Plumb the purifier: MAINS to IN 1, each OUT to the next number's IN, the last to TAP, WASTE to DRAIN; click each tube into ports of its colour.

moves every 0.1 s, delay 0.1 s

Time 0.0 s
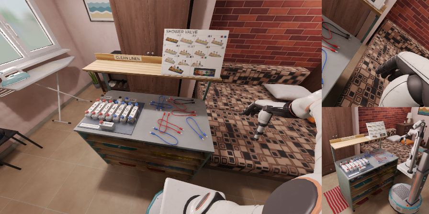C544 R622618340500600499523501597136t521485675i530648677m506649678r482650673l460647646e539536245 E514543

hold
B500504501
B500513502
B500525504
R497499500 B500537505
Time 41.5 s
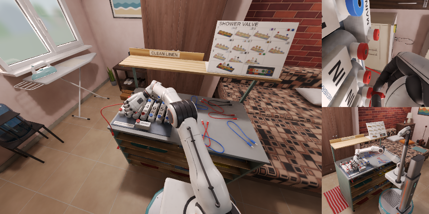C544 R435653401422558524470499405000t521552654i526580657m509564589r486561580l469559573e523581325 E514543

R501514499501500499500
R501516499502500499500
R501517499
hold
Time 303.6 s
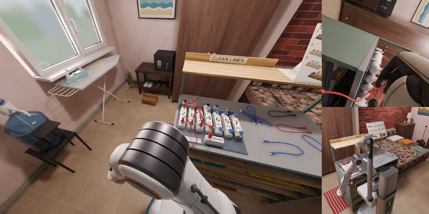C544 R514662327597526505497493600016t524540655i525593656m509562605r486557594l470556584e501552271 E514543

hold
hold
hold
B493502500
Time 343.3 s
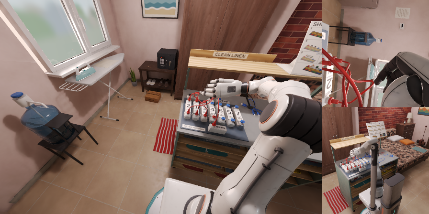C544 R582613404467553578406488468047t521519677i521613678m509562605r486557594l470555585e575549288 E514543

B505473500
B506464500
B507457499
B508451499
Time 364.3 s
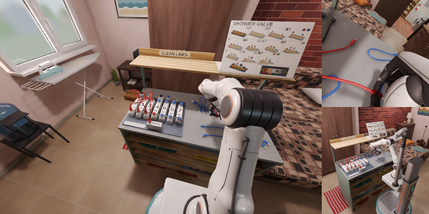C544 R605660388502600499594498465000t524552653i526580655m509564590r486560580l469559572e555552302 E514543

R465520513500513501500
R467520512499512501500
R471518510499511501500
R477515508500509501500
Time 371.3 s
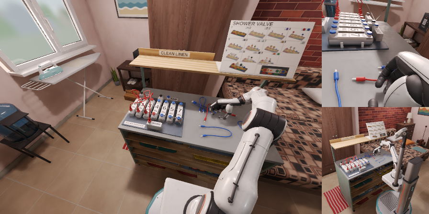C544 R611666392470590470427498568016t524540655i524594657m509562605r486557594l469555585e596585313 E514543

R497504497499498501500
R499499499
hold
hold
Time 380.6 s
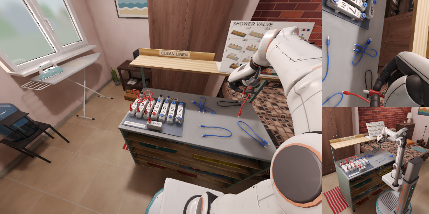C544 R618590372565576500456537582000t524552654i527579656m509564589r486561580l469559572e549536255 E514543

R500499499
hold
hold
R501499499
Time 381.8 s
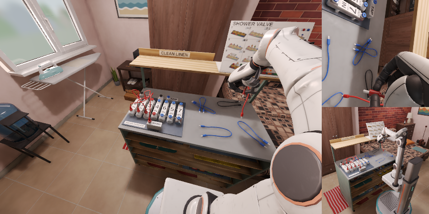C544 R618591372565576500456538581000t524552654i527579656m509564589r486561580l469559572e549536256 E514543

hold
hold
hold
hold
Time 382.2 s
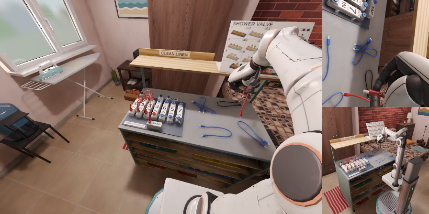C544 R618591372565576500456538581000t524552654i527579656m509564589r486561580l469559572e549536256 E514543

hold
hold
hold
hold
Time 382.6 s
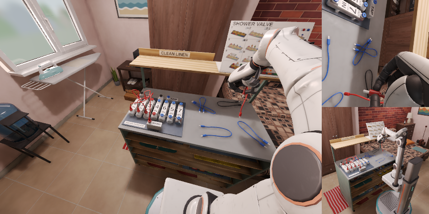C544 R618591372565576500456538581000t524552654i527579656m509564589r486561580l469559572e549536256 E514543

hold
hold
Rt506525486
hold
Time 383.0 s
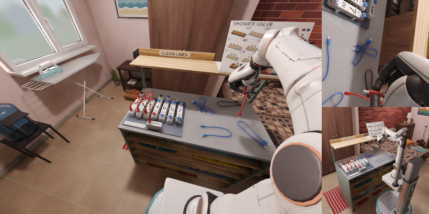C544 R618591372565576500456538581000t524552654i527579656m509564589r486561580l469559572e549536256 E514543

hold
hold
hold
hold
hold
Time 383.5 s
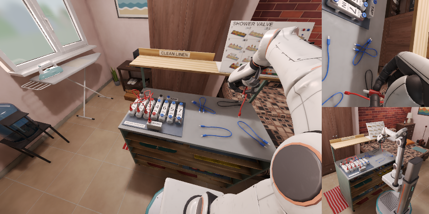C544 R618591372565576500456538581000t524552654i527579656m509564589r486561580l469559572e549536256 E514543

hold
R493499494500503503500
R486499487500506507500
R479498481500510511500
R474499477500514515500
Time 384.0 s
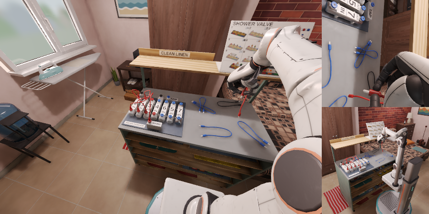C544 R614591369559580496458535584000t524552654i527579656m509564589r486561580l469559572e549536254 E514543

R472500476499517518500
R472499475498519520500
R473500476496521521500
R475500477495521520500
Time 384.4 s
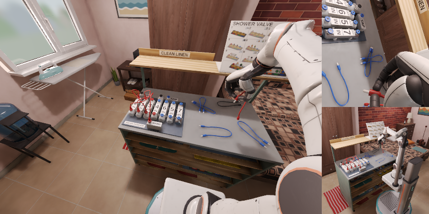C544 R600591358534593483473527593000t524552654i527579656m509564589r486561580l469559572e546536249 E514543

R476501479494521519500
R477501479493522519500
R478501480492522519500
R479501480491522518500t507525486i504478487
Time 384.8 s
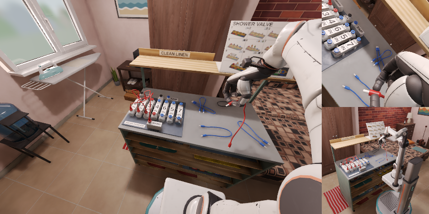C544 R587592347495595469499531595000t524552654i527579656m509564589r486561580l469559572e545536246 E514543

R479501481490523517500
R479501481489523516500
R479501481487522515500
R479502482486522515500
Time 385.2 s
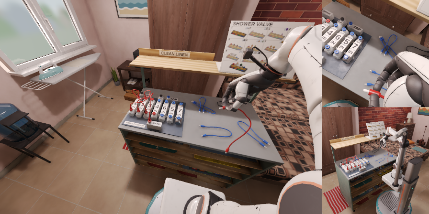C544 R575592338461584463521547586000t526552654i526579656m509564589r486561580l469559572e543536245 E514543

R480503483486522514500
R480503482485523513500
R479502482484522512500
R478502483483522512500
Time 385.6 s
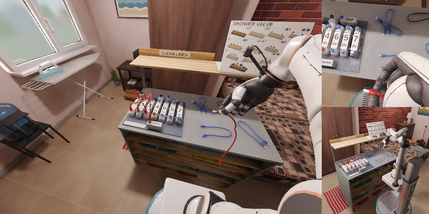C544 R565592331434567465536568564000t526552654i526579656m509564589r486561580l469559572e542536243 E514543

R479503483482521511500
R479504483482521510500
R479504484481521509500
R478504484479521509500
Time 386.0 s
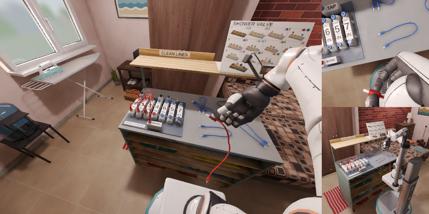C544 R554593324415547476540586531000t526552654i526579656m509564589r486561580l469559572e539537239 E514543

R478505485479519507500
R477506486478519506500
R477507486477518506500
R477507487477518506500
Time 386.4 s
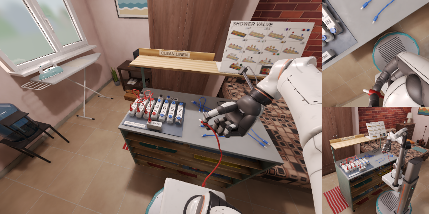C544 R544594319406534491534593490000t526552654i526579656m509564589r486561580l469559572e537537235 E514543

R477509488477517504500
R477511490476516503500
R477513491475516503500
R477514492475516502500
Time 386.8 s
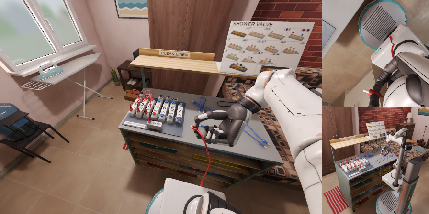C544 R533599315404529506522584451000t526552654i526579656m509564589r486561580l469559572e537538233 E514543

R477517492475515501500
R478519493474514500500t502525487i505476485
R479522494473514500500
R480524495473513499500
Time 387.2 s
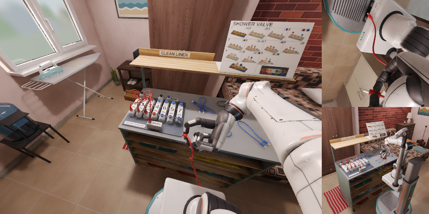C544 R525605313407532516509564423000t525552654i526579656m509564589r486561580l469559572e539538232 E514543

R480526496474512499500
R481527497474511498500
R481531497473511497500
R481534499473510496500
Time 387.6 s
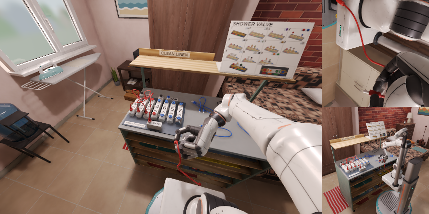C544 R515619311412543518493525403000t524552654i526579656m509564589r486561580l469559572e544536241 E514543

R480538501474509496500
R479541506477508496500
R481541518486506498500
R484537531494503499500
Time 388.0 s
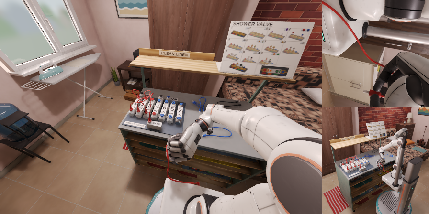C544 R507634313416552512483495401000t524552654i526579656m509564589r486561580l469559572e548536255 E514543

R491524545
R499509555
R505501559
R507499560
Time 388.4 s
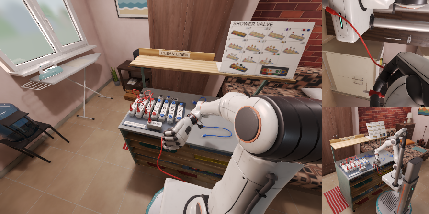C544 R504643336416553510483492402000t524552654i526579656m509564589r486561580l469559572e552542283 E514543

R507499559
R507500559
R505501560
R500501558
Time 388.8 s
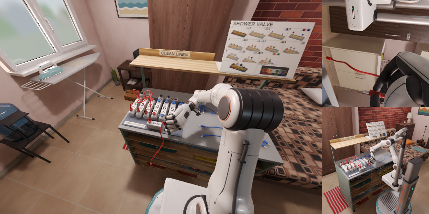C544 R507643358416553510483492402000t524552654i526579656m509564589r486561580l469559572e553549297 E514543

R485501552
R471501545
R468502541
R474503538
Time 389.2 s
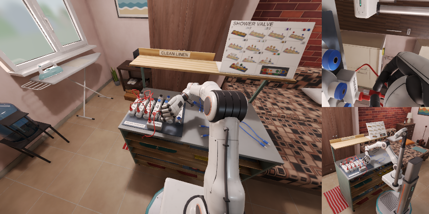C544 R497644382416554510483492402000t524552654i527579656m509564589r486561580l469559572e550564316 E514543

R480502531
R483501522
R484500512
R485500506
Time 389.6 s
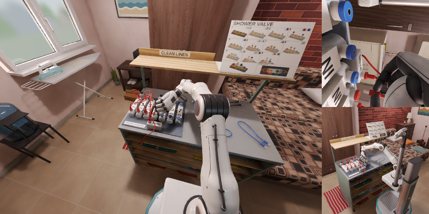C544 R489645392416554511483492402000t524552654i527579656m509564589r486561580l469559572e547572322 E514543

R491499502
hold
hold
hold
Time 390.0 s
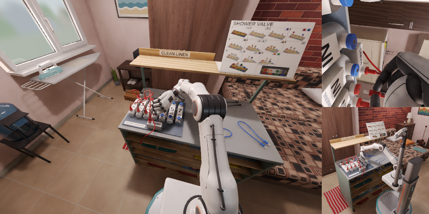C544 R486645393416553512482493402000t524552654i527579656m509564589r486561580l469559572e546572322 E514543

R499502498
R498504497499500501500
R499505497
R501505498
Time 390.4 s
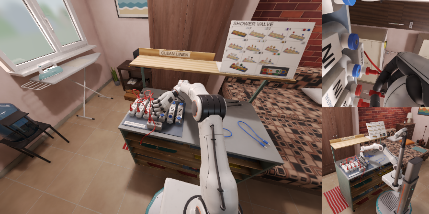C544 R486646393416553511482492402000t524552654i527579656m509564589r486561580l469559572e546572323 E514543

R501505499
R501504499
hold
R502503499
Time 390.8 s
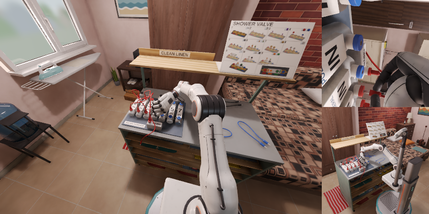C544 R486648393416553511482492402000t523552654i526579656m509564589r486561580l469559572e546573323 E514543

hold
R503503500
R503503500
R503502499t506526486i505476485
